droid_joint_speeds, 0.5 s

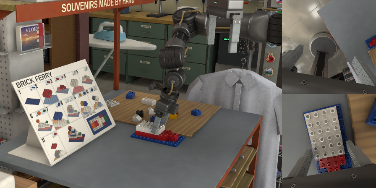R joints 89 55 -116 115 -69 -26 11, 456 -417 48, 19 -18 -97, -69 -73 0, 75. L joints 155 -7 -136 95 -25 60 -159, 457 6 448, 0 0 -100, 0 -100 0, 110. Torso joints 776. Base. Camera 993 964 639, -30 -91 -30, -95 31 3

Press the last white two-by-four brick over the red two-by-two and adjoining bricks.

[0.29, 0.35, -0.02, 0.02, -0.10, 0.25, -0.29, 0.32, 0.01, 0.00, 0.00, 0.00, 0.00, 0.01, 0.00, 0.00, -0.002, 0.000, 0.000, 0.000]
